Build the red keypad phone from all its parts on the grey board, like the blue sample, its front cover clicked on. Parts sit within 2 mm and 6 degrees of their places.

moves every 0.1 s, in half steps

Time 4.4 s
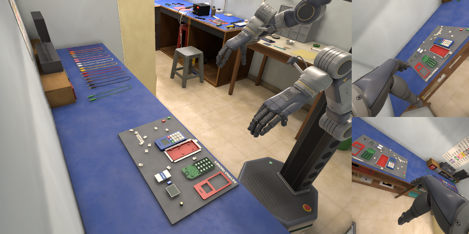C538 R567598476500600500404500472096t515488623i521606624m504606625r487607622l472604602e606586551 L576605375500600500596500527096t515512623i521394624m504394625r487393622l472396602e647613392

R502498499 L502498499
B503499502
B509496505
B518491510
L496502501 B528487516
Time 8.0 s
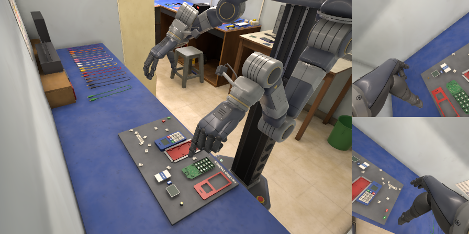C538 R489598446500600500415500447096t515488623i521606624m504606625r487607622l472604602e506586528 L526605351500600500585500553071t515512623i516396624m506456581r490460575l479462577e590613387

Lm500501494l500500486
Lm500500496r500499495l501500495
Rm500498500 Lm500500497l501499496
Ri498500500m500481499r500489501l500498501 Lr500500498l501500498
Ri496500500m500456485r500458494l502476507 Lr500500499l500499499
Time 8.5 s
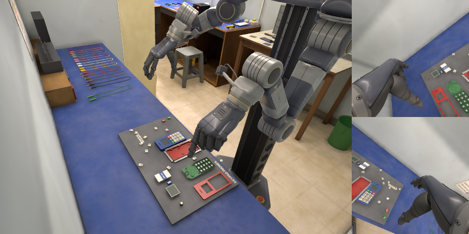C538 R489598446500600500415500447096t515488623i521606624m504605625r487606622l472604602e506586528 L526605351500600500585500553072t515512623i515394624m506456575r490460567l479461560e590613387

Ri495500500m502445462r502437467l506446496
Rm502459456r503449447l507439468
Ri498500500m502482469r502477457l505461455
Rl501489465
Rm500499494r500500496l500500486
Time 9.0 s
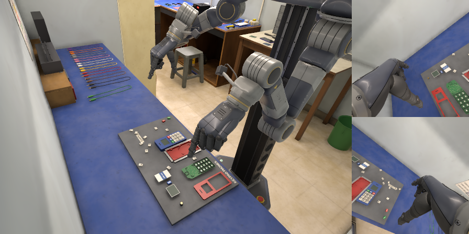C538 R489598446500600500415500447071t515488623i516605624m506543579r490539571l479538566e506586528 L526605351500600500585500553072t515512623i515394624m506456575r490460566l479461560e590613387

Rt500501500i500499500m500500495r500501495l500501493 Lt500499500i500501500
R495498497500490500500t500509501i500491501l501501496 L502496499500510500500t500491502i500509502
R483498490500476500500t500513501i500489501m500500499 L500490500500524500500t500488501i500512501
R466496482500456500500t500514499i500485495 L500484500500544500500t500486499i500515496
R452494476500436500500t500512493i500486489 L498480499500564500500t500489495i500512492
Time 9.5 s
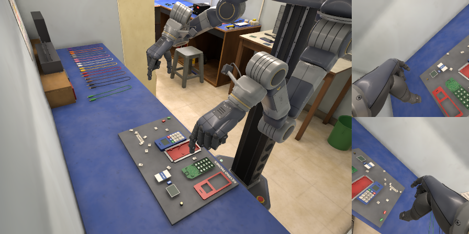C538 R485598444501600501427501432052t515501624i516592624m506543574r490540566l479539559e506585530 L525603351501600500593499536052t515500624i516408625m506456575r490460566l479461560e588612384

R445492472498424501500t500513486i500486483 L496474499501574502500t500489489i501514483
R440490471498422501500t500511485i500493490 L498474499501578502500t500488484i500510486
R449490475498432501500t500505491i500496494 L499478498500568500500t500495491i500503493
R464494481498450501500t500501497i499500500e473476478 L499482498500548500500t500495493i500501498
R480496489499472502500t500503500i500498500m500500498r500500498l500500499e484484486 L502488499502528499500t500497498i500502499m500500499r500500499l500500499
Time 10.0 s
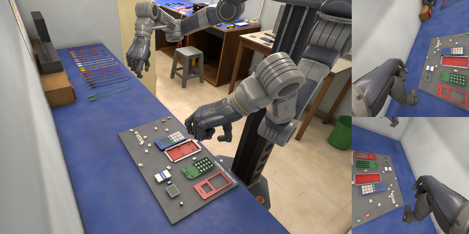C538 R472597437501600501478501402031t516515609i516578609m506543575r490540566l479539559e500578526 L524597350500600499597500478032t516486610i516422608m506456575r490460566l479461560e583604373

R495496497499490502500t500502498i500499499m500501500r500499500l500500501 Lt500495498i501505498m500500497r500500497l500500497
Rt500502499m500500499r500500499l500499500 L504498501501502502500t500499499i500500499m500500499r499500500l500500499
Rt500503500i500497499m500500498r500500498l500500498 L502498501i500499501m500500501r500500501l500500501
R502500501500500500500t500500499i500500499m500500501r500501500l501500500
R502500499i500501500m500500501r500500501l500500501
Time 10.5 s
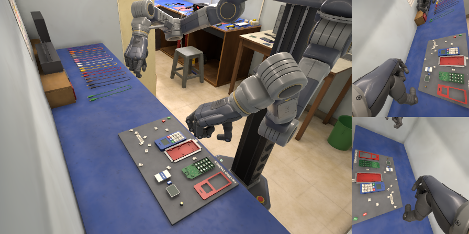C538 R470596436500600500487500401026t516518608i516575608m506544573r490540564l479539558e499578526 L524596350499600500595501469028t516483607i516424608m506456574r490460566l479461560e582604372

hold
hold
hold
R504498501 L505498503
R504498501
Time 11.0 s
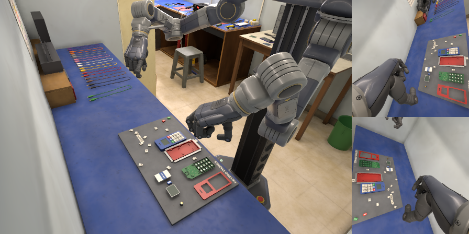C538 R470596436500600500487500401028t516517607i516577608m506544574r490540566l478539560e499578526 L524596350500600500595500469028t516483607i516424608m506456574r490460566l479461560e582604372

R504498501
hold
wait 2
Le516498481
Le534498464
Le538494458
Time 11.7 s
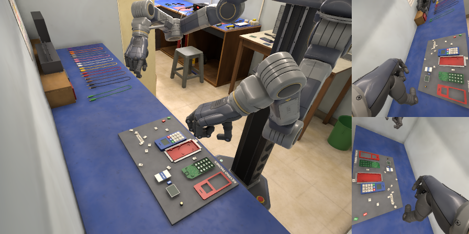C538 R470596436500600500487500401028t516517607i516577608m506544574r490540566l478539560e499578526 L524596351500600500595500469028t516483607i516424608m506456574r490460566l479461560e586604368

L504498499500500500500e538490458
Le541488460
Le541484460
Le543480459
Le543478459
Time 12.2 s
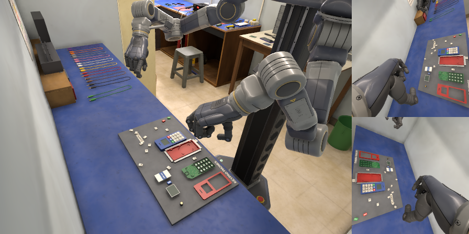C538 R470596436500600500487500401028t516517607i516577608m506544574r490540566l478539560e499578526 L524596350500600500595500469028t516483607i516424608m506456574r490460566l479461560e597600357

Le541474460
Le542468457
Le542462457
Le541458460
Le539454462
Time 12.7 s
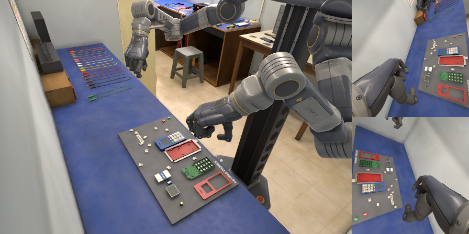C538 R470596436500600500487500401028t516517607i516577608m506544574r490540566l478539560e499578526 L524596350500600500595500469028t516483607i516424608m506456574r490460566l479461560e609590346

L502500501e536452465
Le521468478
hold
hold
hold
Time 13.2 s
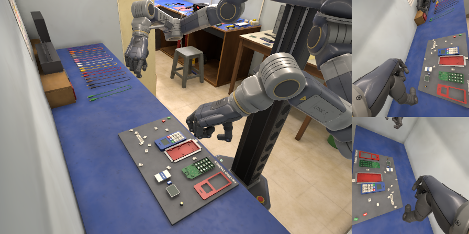C538 R470596436500600500487500401028t516517607i516577608m506544574r490540566l478539560e499578526 L524596350500600500595500469028t516483607i516424608m506456574r490460566l479461560e615584341

R502502501 L502502501
R502512501e500510500 L502512501e498512501
R502524501e498524501 L502524501e498524499
R501534502e498536499 L502534501e498534499
R501542502e499542498 L500542500e498540501
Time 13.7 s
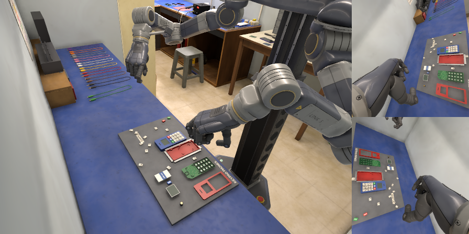C538 R470603436500600500487500401028t516517607i516577608m506544574r490540566l478539560e499583526 L524603350500600500595500469028t516483607i516424608m506456574r490460566l479461560e615589341

R502550501e504548499 L500550500e499546504
R502546501e501544498 L502546501e499544502
R502542499e499542498 L502542501e500542500
R502540499e499540498 L502540501e498540501
R502536501e499538498 L502538501e498538501
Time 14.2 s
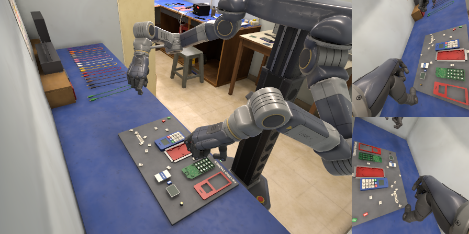C538 R470615436500600500487500401028t516517607i516577608m506544574r490540566l478539560e500595526 L524616350500600500595500469028t516483607i516424608m506456574r490460566l479461560e615601342

R502534501e498536499 L502534501e498536499
R502536501e498538499 L502536501e498538499
R502540501e499540498 L501538502e498540499
R501538502e499540498 L501538502e496538499
R501536502e498538499 L502538499e498538499
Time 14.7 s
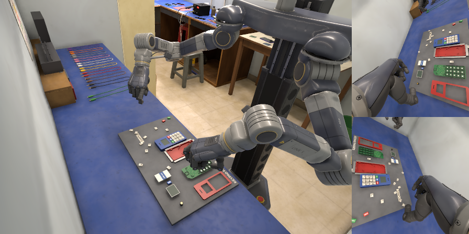C538 R470626436500600500487500401028t516517607i516577608m506544574r490540566l478539560e500606526 L524626350500600500595500469028t516483607i516424608m506456574r490460566l479461560e615612342

R502540499e499540498 L502540499e498540501
R502538499e499540498 L502538501e498540501
R502538501e499540498 L502538501e498538499
R502538501e498540499 L502538501e498538499
R502538501e498540499 L502538501e498540499
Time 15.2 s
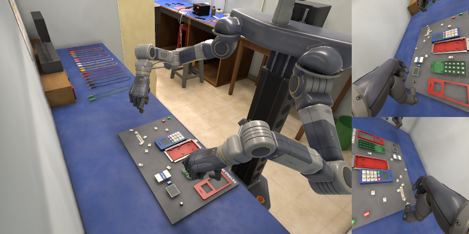C538 R470637436500600500486500401028t516517607i516577608m506544574r490540566l478539560e500617526 L524637350500600500595500469028t516483607i516424608m506456574r490460566l479461560e615623342

R501534502e498538499 L501534502e495538497
R501526502e495532497 L501526502e495532495
R502516499e495520497 L502516499e495520497
L502506499
hold
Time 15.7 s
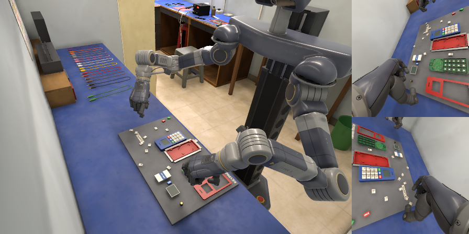C538 R470642436500600500486500401028t516517607i516577608m506544574r490540566l478539560e499624526 L524642350500600500595500469028t516483607i516424608m506456574r490460566l479461560e615630341

hold
R501502502
hold
L502502506500498500500t501495499i500504499
L495506520500492500500t500496499i500503499m500500499r500500499l500500499
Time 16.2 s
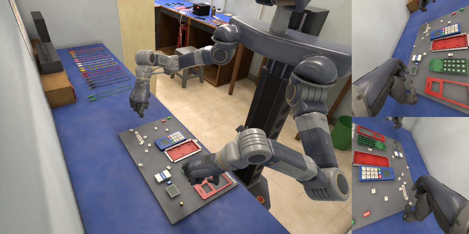C538 R470643436500600500487500401028t516517607i516577608m506544574r490540566l478539560e499624526 L524643351500600500596500471025t516481607i516426608m506456574r490460566l479461560e615630341

L488510539500482500500t501496500i501504500m501500500r499500500l501500500
L480518562500472500500t500499500i500501500m500500499
L474524580500464500500t500497499i500504499m500500498r500499498l500500498
L472526587500462500500t500502500i500501500m499500500r501500500l500501500
L470526587498460501500t500499499i500503499m500500499r500500499l500500499e448514516
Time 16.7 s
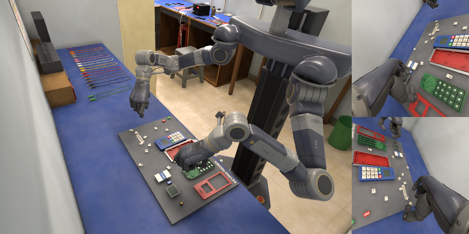C538 R470643436500600500487500401028t516517607i516577608m506544574r490540566l478539560e499624526 L517649370500600500600500501020t516478606i517429607m506456573r490460565l479461559e608636345

L470526587500460500500t501501501i500499501m500500502r500500501l500500501e436510518
L472526587500460500500
L472526587500460500500r500500501
L471524585501460502500
L469520585501460502500
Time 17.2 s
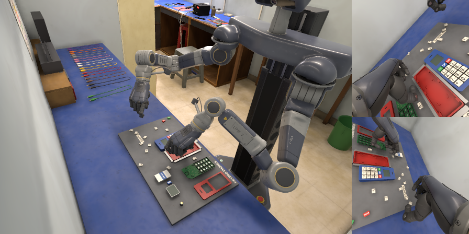C538 R470643436500600500487500401028t516517607i516577608m506544574r490540566l478539560e499624526 L508656394500600500593500538021t517478607i517429608m506456575r490460566l478461559e588639354

L473518582500462500500e412494555
L480518564498470501500e434492547
L486520541500480500500e462500535
L495522520500490500500
L501520504
